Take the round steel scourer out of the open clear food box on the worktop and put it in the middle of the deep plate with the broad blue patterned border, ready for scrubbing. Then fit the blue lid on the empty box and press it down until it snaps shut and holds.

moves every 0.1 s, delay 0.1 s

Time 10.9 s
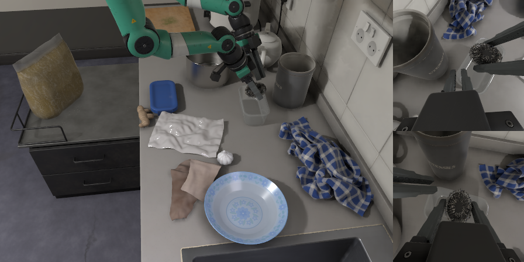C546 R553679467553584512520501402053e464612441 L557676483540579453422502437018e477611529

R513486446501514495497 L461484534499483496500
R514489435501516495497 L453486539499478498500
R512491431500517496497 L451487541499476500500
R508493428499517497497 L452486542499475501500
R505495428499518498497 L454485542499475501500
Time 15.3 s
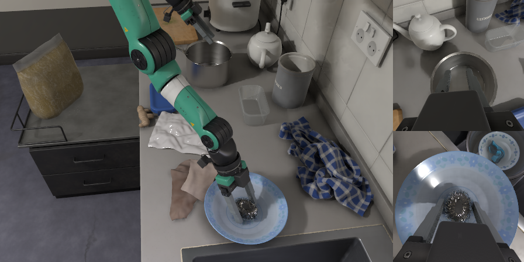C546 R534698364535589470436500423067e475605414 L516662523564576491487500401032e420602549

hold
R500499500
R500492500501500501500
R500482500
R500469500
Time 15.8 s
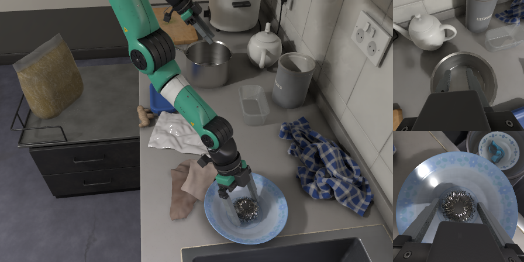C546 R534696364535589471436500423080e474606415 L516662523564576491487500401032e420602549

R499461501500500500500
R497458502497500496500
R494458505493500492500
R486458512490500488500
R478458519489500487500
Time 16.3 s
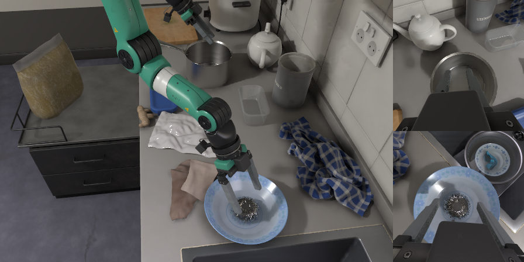C546 R532680365540585466436500423080e463611424 L516662523564576491487500401032e420602549

R474463521491500488500
R476472519493500491500
R484483513
hold
hold
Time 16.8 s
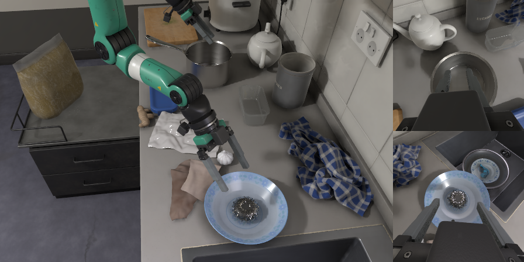C546 R524670372549577459436500423080e449614436 L516662523564576491487500401032e420602549

hold
R500500500
hold
B497498500
B488494500
B475489500
B462484500
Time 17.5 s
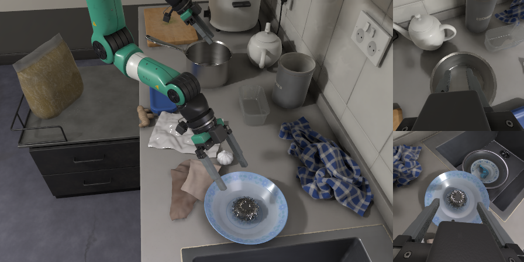C546 R523669372549577459436500423080e446614436 L515662522564576491487500401032e419602548

B452479500
B445475500
B440473500
B439473500
B442474500
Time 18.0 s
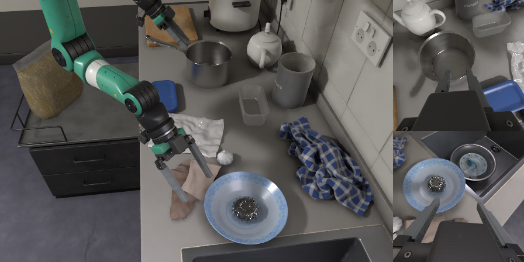C546 R498669363549577459436500423080e421614427 L489662514564576491487499401032e394602539

B448477500
B456480500
B467485500
B480491500
hold
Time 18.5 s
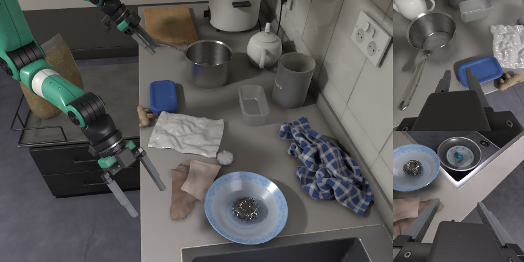C546 R471669354549577459436500423080e395614418 L463662505564576491487499401032e368602530

hold
hold
hold
hold
hold
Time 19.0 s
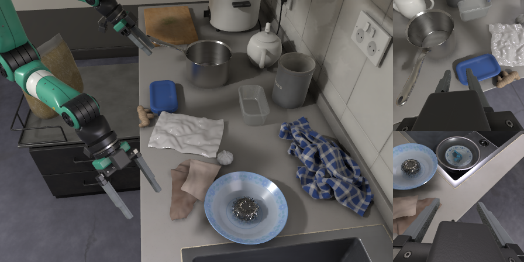C546 R470669353549577459436500423080e394614418 L462662504564576491487500401032e366602530

L503513502500496501508
L506526503500492502500
L512544504501487503500
L516554503501484502500
L518561501501484500500
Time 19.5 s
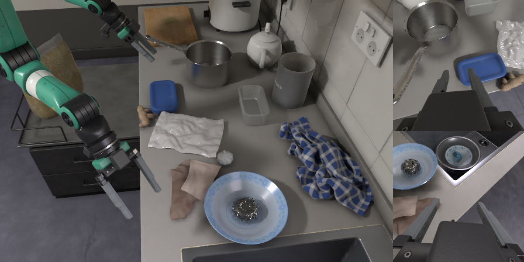C546 R470669353549577459436500423080e393614418 L464673505563578499498500400040e373606530

L517561498500486498500
L512550496500490498500
L506536496
L502520497
hold
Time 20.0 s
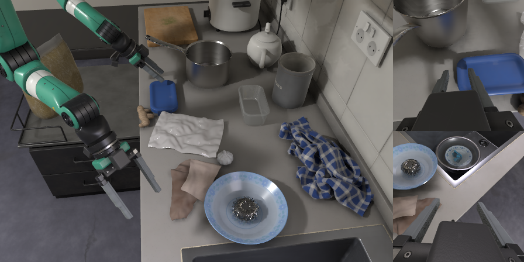C546 R470669353549577459436500423080e393614418 L469692504564576508512500401040e387611527

hold
hold
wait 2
L500502500
L500505500
L500506500
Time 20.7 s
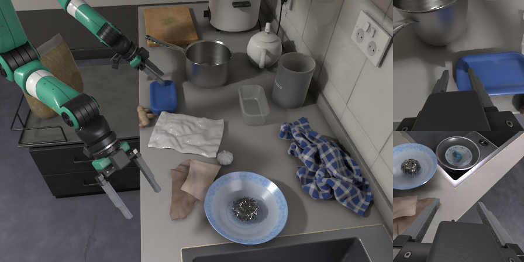C546 R470669353549577459436500423080e393614418 L469693504564577508512500401040e387611527

L501505500
hold
L500502500
L500502500
L499503500
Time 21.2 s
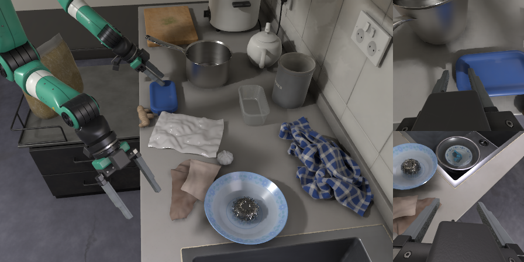C546 R470669353549577459436500423080e393614418 L469695504564577508512500401040e388611526

hold
L500500500
hold
hold
hold
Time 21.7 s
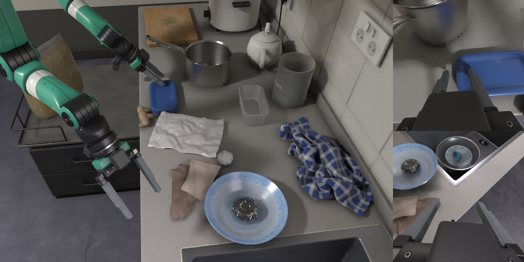C546 R470669353549577459436500423080e393614418 L469695504564577507512500401040e388611526

hold
hold
hold
L500499500500500500460
hold
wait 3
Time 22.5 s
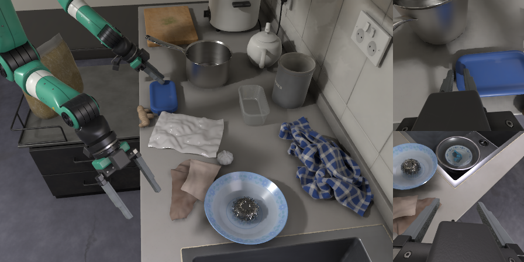C546 R470669353549577459436500423080e393614418 L469694504564577508512500401011e388611526

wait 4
L500498500
L500496500
L500495500
L500494500
L500493500
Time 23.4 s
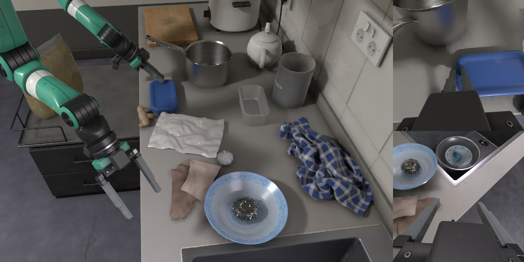C546 R470669353549577459436500423080e393614418 L469693504564577508512500401011e388611526

L500492500
L500492500
L500492500
L500491500
L500488500
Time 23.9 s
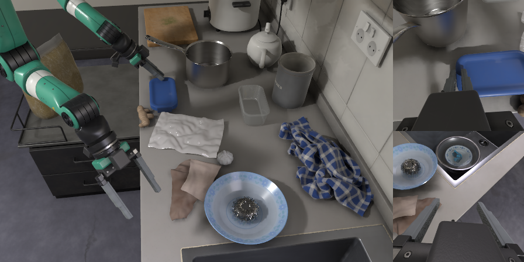C546 R470669353549577459436500423080e393614418 L469690504564577508512500401011e386611527

L500485500
L500478500
L501472500
L500464500499500499500
L501459500499500497500
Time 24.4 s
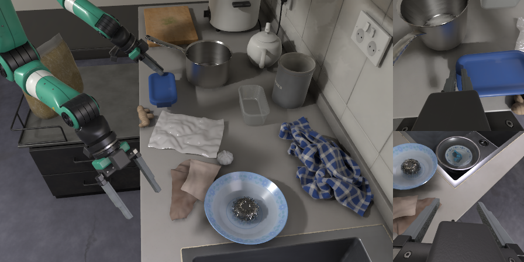C546 R470669353549577459436500423080e393614418 L469682504564577508512500401011e383610530

L500455500497500495500
L500454500496500493500
L500455500495500492500
L500460501495500492500
L501472500
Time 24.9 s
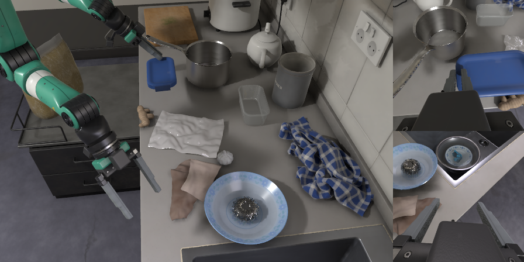C546 R470669353549577459436500423080e393614418 L469665504569572504511494401011e376606534

L501484500498500496500
L501494500
hold
hold
hold
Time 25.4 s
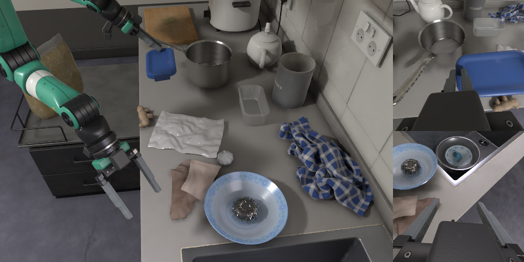C546 R470669353549577459436500423080e393614418 L469659504572569502511492401011e374605535

B504499500
B515497500
B531494500
B546492500
B555490500
B557490500
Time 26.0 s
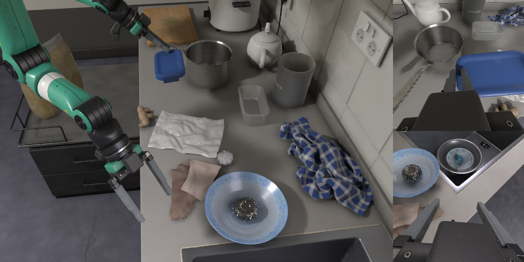C546 R483669350549577459436500423080e409614413 L482660501572569502511492401011e391605531

B551490500
B540493500
B524496500
hold
hold
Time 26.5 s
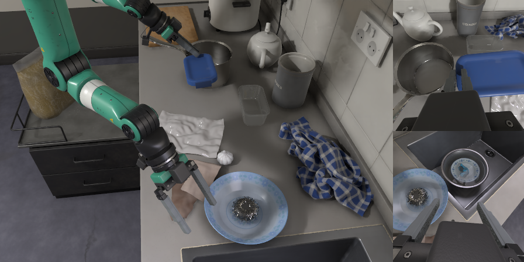C546 R504669344549577459436500423080e426614409 L503659495572569502511492401011e408606526

hold
hold
hold
hold
L510499496
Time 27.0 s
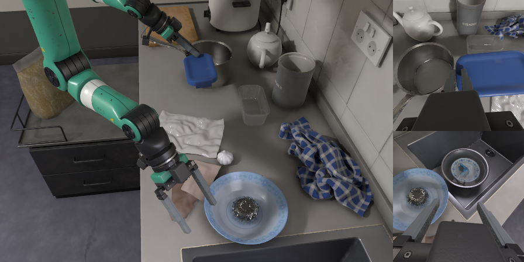C546 R503669344549577459436500423080e426614409 L502660495572569502511492401011e407605526

L520500492500501499500
L536507487501501500500
L546514484501502501500
L555520484502502503500
L559521485503503504500
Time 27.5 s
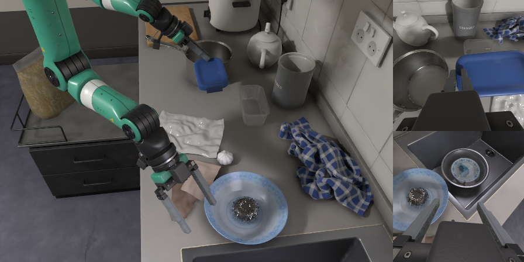C546 R503669344549577459436500423080e426614409 L513662491572570502510493401011e414609520

L561519488503503505500
L562516491503503505500
L563514495503503505500
L561513498503503505500
L552513500502502504500
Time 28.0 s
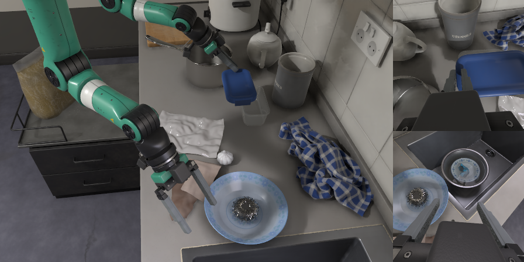C546 R503669344549577459436500423080e426614409 L540670487567574502506498400011e442613505

L539513502502502504500
L522510502
L510505501
L503502500
hold
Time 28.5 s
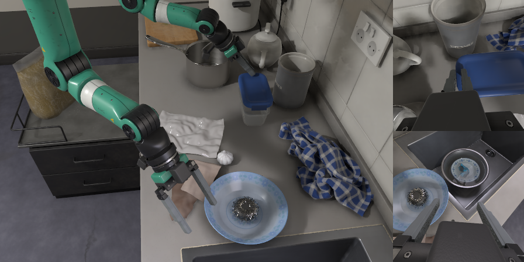C546 R503669344549577459436500423080e426614409 L550674487564576502504500400011e454611502

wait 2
L498510502496500500500
L496518504492500500500
L496522504492500500500
L497519502
L499512500
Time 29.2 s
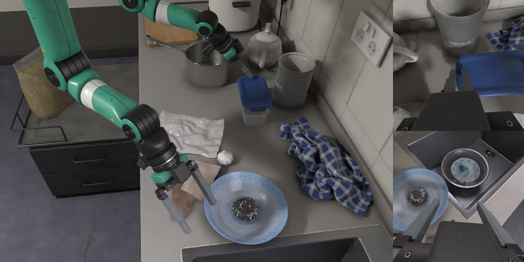C546 R503669344549577459436500423080e426614409 L549679488564577497504493400011e454611503

L500507498
L500503496500500499500
L500501494500500498500
L500501495502500495500
L499502497504500493500
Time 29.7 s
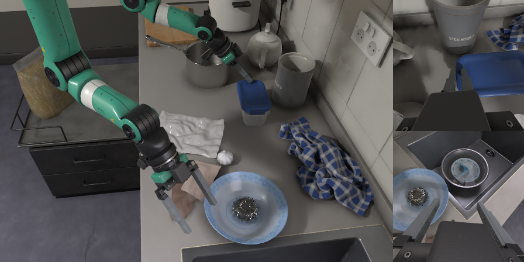C546 R503669344549577459436500423080e426614409 L549681487565576497504493400011e454611503

L499503498506500494500
L499502498506500495500
L501501499
L503500499
L504501500
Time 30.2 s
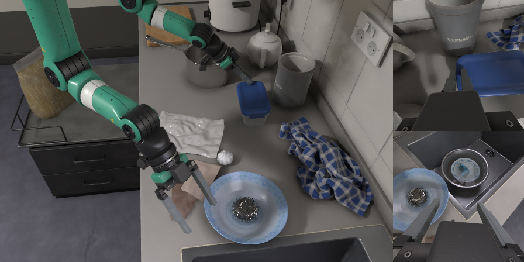C546 R503669344549577459436500423080e426614409 L549682486570571502504499400011e453611502

L506500500
L505501501500500502500
L504502500500500504500
L503503500500500506500
L502504500500500507500
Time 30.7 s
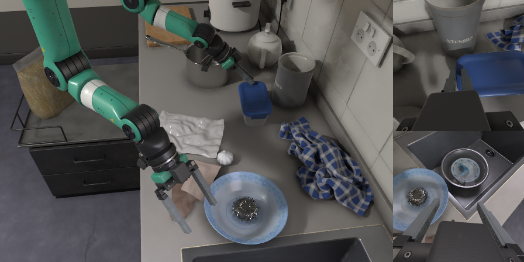C546 R503669344549577459436500423080e426614409 L551682486569572502504499400011e456611501

L501504500500500506500
L501504500
hold
hold
hold
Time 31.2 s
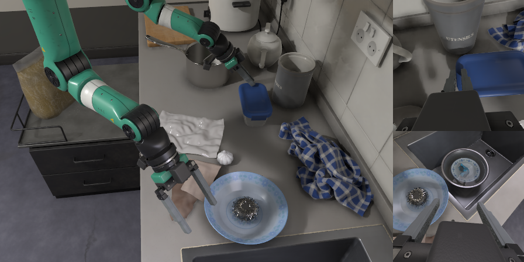C546 R503669344549577459436500423080e426614409 L551684486564576502504500400011e459610500

hold
L500500500500500500520
hold
hold
hold
hold
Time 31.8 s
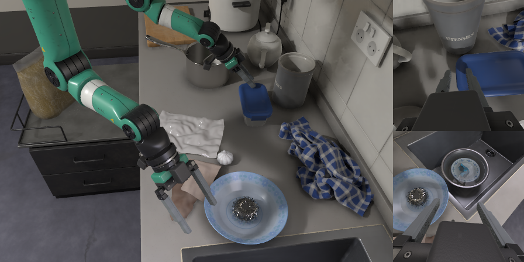C546 R503669344549577459436500423080e426614409 L551684486564577502504500400031e459610500

hold
L500497500
L500491500
L500487499
L500485498500500501500
L500488490500500504469
L501493477500500508500
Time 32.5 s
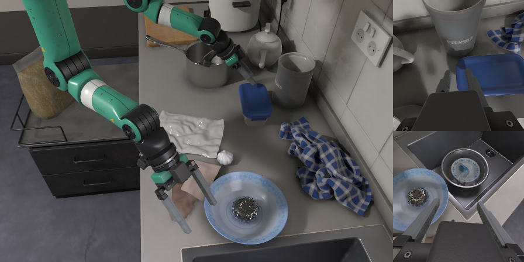C546 R503669344549577459436500423080e426614409 L551680486564577502503500400031e457610501

L502498463499500513500
L502504452499500517500
L501507453499500517500
L500509462500501514500
L499508475500501510500
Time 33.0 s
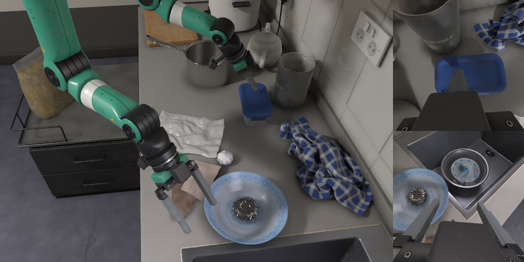C546 R503669344549577459436500423080e426614409 L552681470548588502504500400000e471603492

hold
hold
hold
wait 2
L501504500500499500500
L501508500
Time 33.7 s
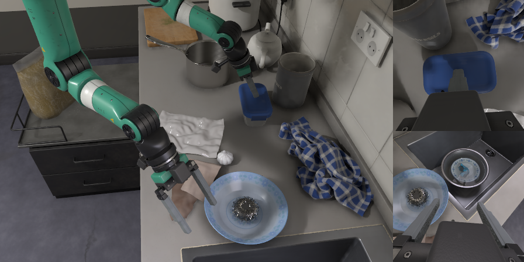C546 R503669344549577459436500423080e426614409 L552682467543590501503500400000e475600489

L501509499
L500508499500500499500
L499506500
L499505500
L498505500
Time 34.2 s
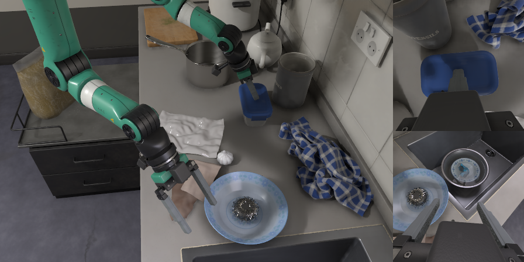C546 R503669344549577459436500423080e426614409 L552685467544590502504500400000e477599488

L498506500
hold
hold
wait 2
L499496500
L500487500499500500540
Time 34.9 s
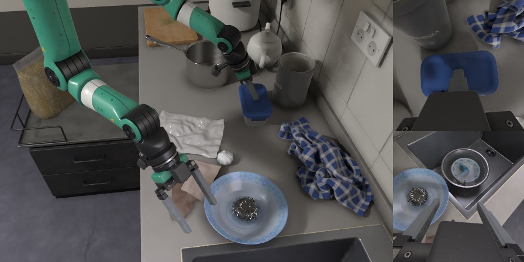C546 R503669345549577459436500423080e426614409 L552685467544590502504500400000e477599488

L501480498497500496540
L501474498495500490540
L495468497492500484540
L487460498490500480540
L476451499489500479535
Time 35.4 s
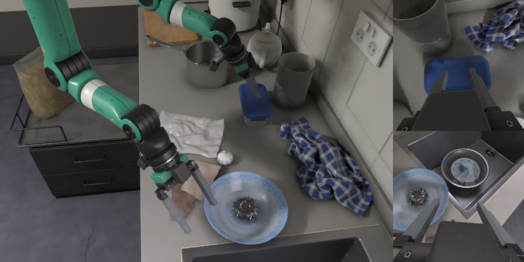C546 R503669344549577459436500423080e426614409 L551675466556583495503492400060e464607494

L468446500489500479500
L465451501490500483500
L469461502492500487500
L479476501
L489488501497500496500
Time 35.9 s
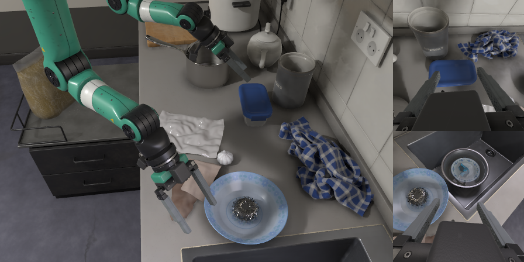C546 R503669344549577459436500423080e426614409 L539657466572568486500480402080e442613504

L496495500
hold
hold
hold
hold
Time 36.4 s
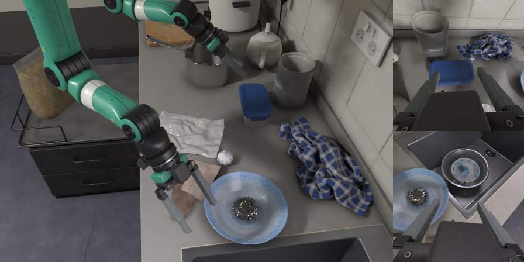C546 R503669344549577459436500423080e426614409 L538656466573567485500478402080e440613505

hold
hold
hold
hold
hold
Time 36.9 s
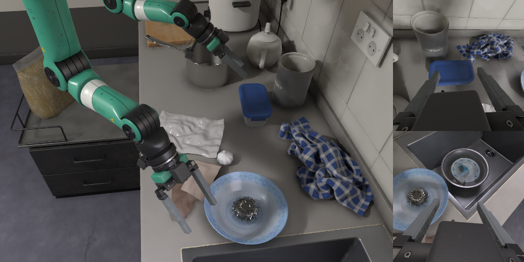C546 R503669344549577459436500423080e426614409 L538656466573567485500478402080e440613505

done
